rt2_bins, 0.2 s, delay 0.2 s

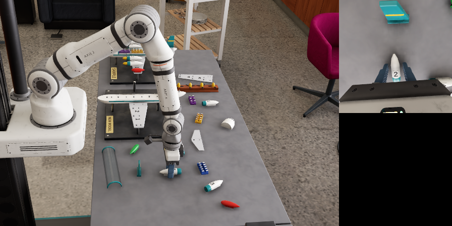R 486 -120 18, -1 0 -100, 0 100 0, 40. Base. Camera 288 -1293 1073, 13 82 -55, 99 -12 5

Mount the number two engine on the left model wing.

0 128 128 128 128 128 128 255 128 128 128
